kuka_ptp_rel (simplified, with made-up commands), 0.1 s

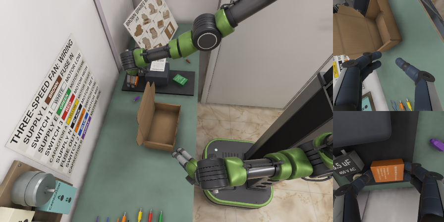R joints -4 43 29 -43 -73 -66, 719 -247 891, 19 -1 -98, 4 100 0, 58, tips 0 -38 145, 12 36 146, -12 37 146. L joints 16 -17 123 11 -101 -57, 427 200 989, 55 -55 -63, -47 42 -78, 29, tips 0 24 145, 12 -23 146, -12 -23 147. Torso joints 756. Base. Camera 425 430 1706, 9 -52 -85, -99 -12 -4

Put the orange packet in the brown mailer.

R: PTP_REL {A1 0.02, A2 -1.73, A3 5.63, A4 0.63, A5 -2.85, A6 -2.72}
R: GRIP(42.7)
R: SET_index({index_x 0.0, index_y -1.6, index_z 0.5})
R: SET_middle({middle_x 0.0, middle_y -1.7, middle_z 0.5})
